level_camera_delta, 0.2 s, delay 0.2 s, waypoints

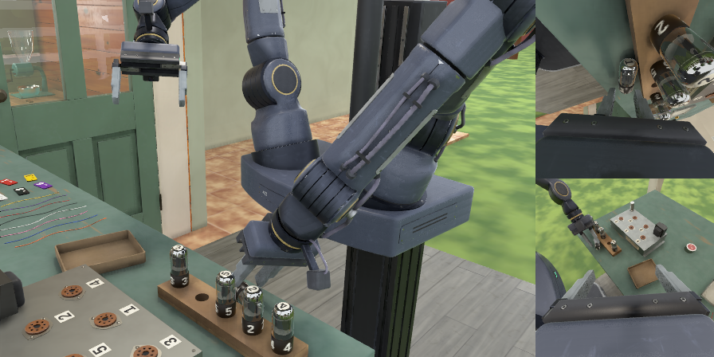R -221 178 928, 10 65 -76, -98 -6 -18, 110. L -22 415 681, -46 81 36, -85 -28 -45, 33. Camera 458, 1 34 94, 100 -2 0

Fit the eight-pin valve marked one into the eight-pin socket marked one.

R500500500 L497510499
